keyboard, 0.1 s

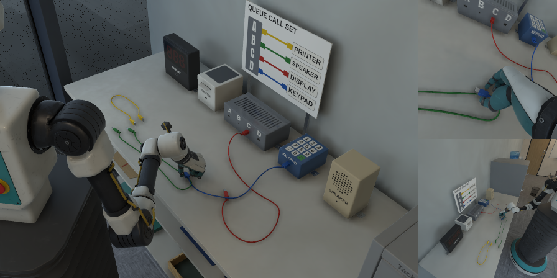R -74 1097 1091, -26 96 12, 89 19 41, 13, tips 15 28 125, 15 66 126, 6 44 74, -10 40 66, -21 40 59. Base. Camera 1119, 0 65 76, 100 0 0

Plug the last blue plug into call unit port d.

> x1
